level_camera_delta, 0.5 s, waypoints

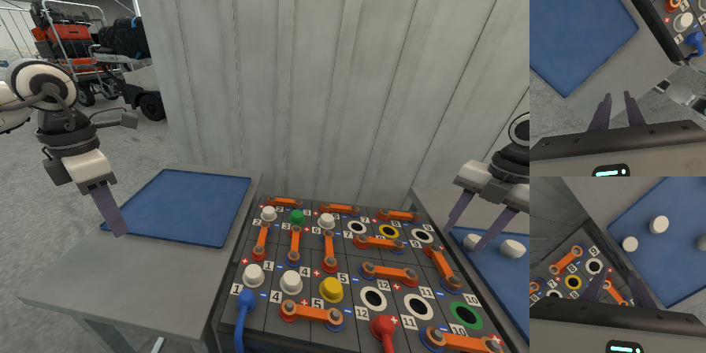R 464 385 343, -1 100 0, 56 0 -83, 50. L -296 312 306, 0 100 0, 73 0 -68, 30. Base. Camera 463, 0 54 84, 100 0 0

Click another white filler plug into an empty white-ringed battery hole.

R567501521500500499500 L500500500 B500500500
